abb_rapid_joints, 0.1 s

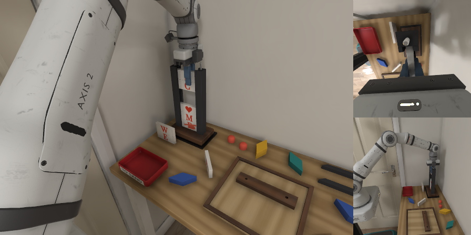R joints -14 43 69 0 68 -70, 696 163 247, 0 0 -100, 100 -10 0, 11. Torso joints 536. Base. Camera 113 -180 526, 68 49 -54, 54 -84 -8
MoveAbsJ [-14.3,42.7,69.3,0.2,67.9,-70.2], vmax, fine, tool0;
g_MoveTo 11.2;
Set_torso [535.7];
Set_base [0.0,0.0,0.0];

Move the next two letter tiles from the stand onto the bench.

MoveAbsJ [-14.3,40.8,64.9,0.2,74.3,-70.2], vmax, fine, tool0;
g_MoveTo 0.2;
Set_base [0.2,0.0,0.0];
